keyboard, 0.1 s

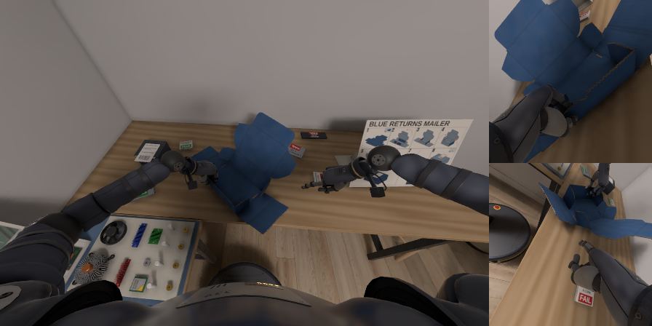R 330 567 299, 20 98 -6, -93 21 30, 0, tips 30 83 88, 26 143 97, 5 40 64, -10 38 59, -21 38 54. L -150 619 372, -5 100 -3, -82 -6 -57, 0, tips 17 -42 122, 22 -54 125, 4 -53 123, -12 -50 121, -28 -53 109. Base. Head -1 52. Camera 664, 0 79 61, 100 0 0

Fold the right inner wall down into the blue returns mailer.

L> d3 w2
